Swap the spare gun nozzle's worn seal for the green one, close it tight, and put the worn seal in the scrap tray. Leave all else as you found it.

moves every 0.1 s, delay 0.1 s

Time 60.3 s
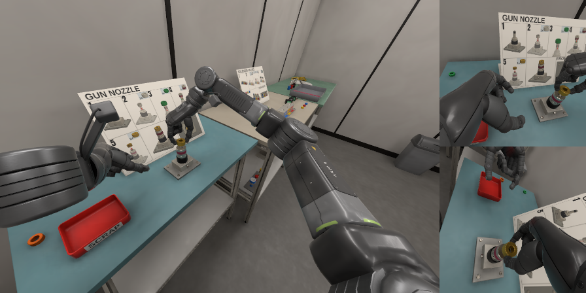C536 R471577359500600500408500460015t513526624i516566625m507545562r490543556l478542551e554553332 L451571321537574556583500445034t515487624i515420625m506456574r490459566l478461559e387544240

R502478502492512501500e502491498 L511506532501513499500
R506480506490515502500e505492499 L514508540501517499500
R512484511489517502500e508495500 L515509546502519498500
R517492515488517502500e511501500 L516511547502520498500
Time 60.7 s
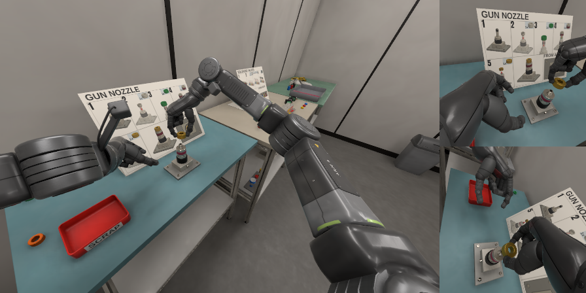C536 R472570360498599490404495474015t515525625i516565625m507545562r490543556l478542551e554550331 L455574332546574550574499433034t515487624i515420625m506456574r490459566l478461559e389548244

R521498519488517502500e513503500 L516511547502519498500
R523500521488517502500 L517510542502517499500
R524502521488518502500 L516512532502512499500
R524501520488518502500 L516513522502507499500
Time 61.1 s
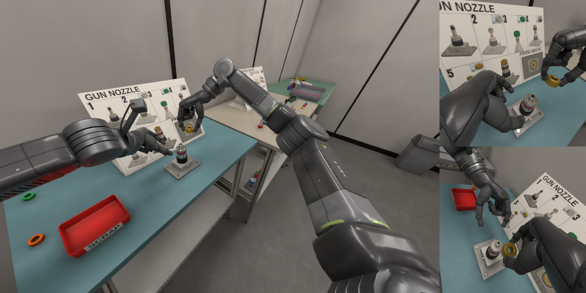C536 R479568366491597476401490497015t515525625i516565625m507545562r490543556l478542551e560550331 L462578349558572538555499416034t515487624i515420625m506456574r490459566l478461559e394553251

R523501519489517502500 L514514514501504499500e514508513
R523501520489517502500 L514514509
R523502520489517502500 L512513507
R523502520488518502500 L509511504
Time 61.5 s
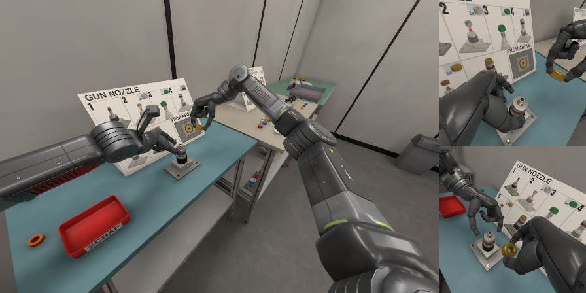C536 R488569374481591464403489522015t515525625i516565625m507545562r490543556l478542551e565553330 L467584357562571534548500412034t515487624i515420625m506456574r490459566l478461559e400556257

R522502520488518502500t502515496i502486496 L505505502
R523502520488518502500
R524502519488517502500
R523501519489517501500
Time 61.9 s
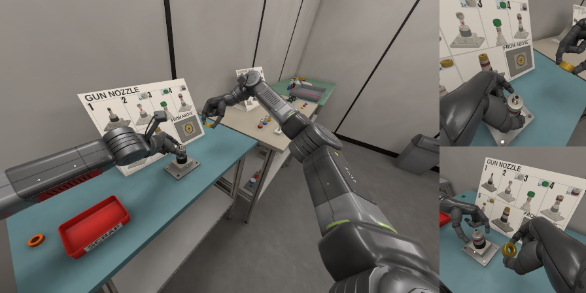C536 R496571382469584456412492546015t515525624i516565625m507545562r490543556l478542551e569555329 L470588358562571534548500412034t515487624i515420625m506456574r490459566l478461559e402558258

R522501518490516501500
R518501515492513501500
R514501511494510501500
R508500506496506501500
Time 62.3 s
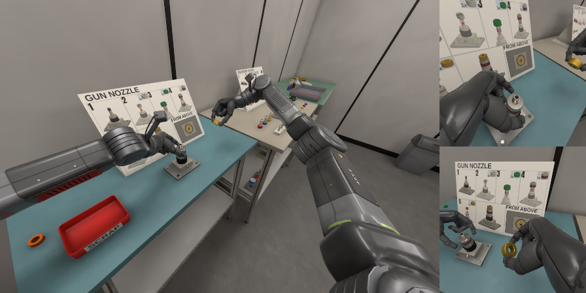C536 R504571390457577452424498564015t515525624i516566625m507545562r490543556l478542551e572556329 L470588358562571534548500412034t515487624i515420625m506456574r490459566l478461559e402558258

R504499501
hold
hold
hold
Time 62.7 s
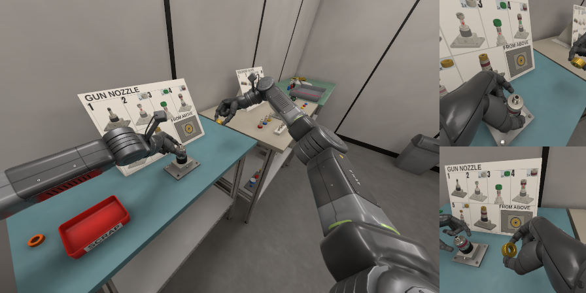C536 R507572392454574452427500568015t515526624i516566625m507545562r490543556l478542551e573556329 L470587358562571534548500412034t515487624i515420625m506456574r490459566l478461559e402558258

hold
hold
R498498497
hold
hold
R500498498
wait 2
Lt500495500i500505500
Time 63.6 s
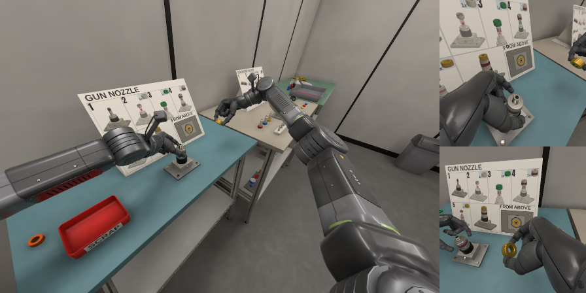C536 R506572391454574452427500568015t515526624i516566625m507545562r490543556l478542551e573556328 L470587358562571534548500412034t515487624i515420625m506456574r490459566l478461559e402558258

hold
hold
Lt500496500i500504500
Li500504500
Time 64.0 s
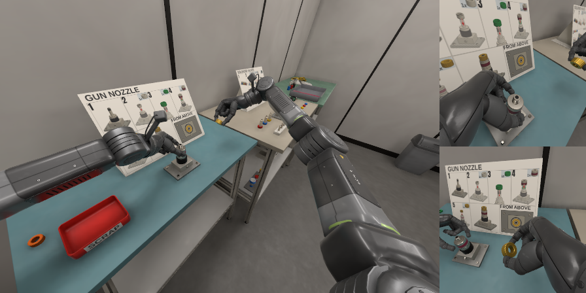C536 R506572391454574452427500568015t515526624i516566625m507545562r490543556l478542551e573556328 L470587358562571534548500412027t516482624i515424625m506456574r490459566l478461559e402558258

Lt500497500i500504500
Lt500497500i500504500
Rt503515496i501486496 Lt500496500i500504500
Lt499496500i499504500
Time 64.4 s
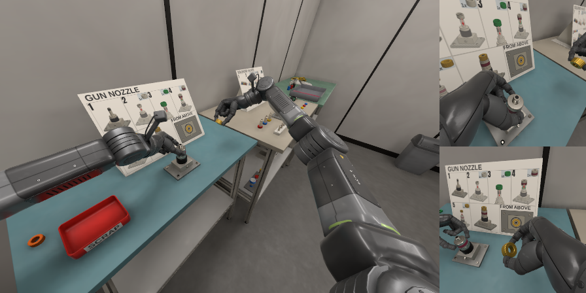C536 R506572391454574452427500568015t515526624i516566625m507545562r490543556l478542551e573556328 L470587358562571534548500412021t516479624i515429625m506456574r490459566l478461559e402558258

Lt499496500i499499500
Lt500497499i500504499
Lt501492498i502509498m500500497r500500497l501499498
Lt501487497i502515496
